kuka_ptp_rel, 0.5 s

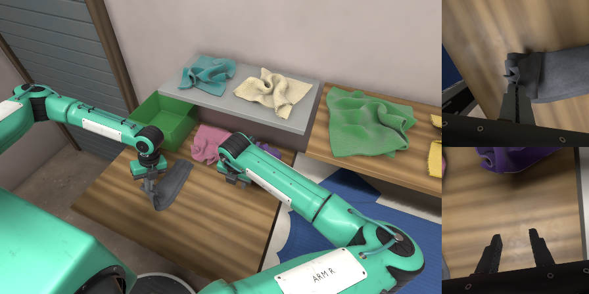R joints 73 47 -87 115 -113 83 -109, 535 -195 126, 15 -1 -99, -3 -100 0, 41. L joints 75 30 -99 112 87 -87 137, 419 94 82, -27 9 -96, 78 -57 -27, 2. Torso joints 688. Base. Camera 119 -328 808, 60 27 -75, 41 -91 -1

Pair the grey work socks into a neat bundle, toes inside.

R: PTP_REL {A1 0.00, A2 0.03, A3 0.00, A4 0.05, A5 -0.01, A6 0.00, A7 0.02}
L: PTP_REL {A1 -0.47, A2 -6.06, A3 0.98, A4 -13.47, A5 9.77, A6 -6.49, A7 -0.10}
L: GRIP(0.0)
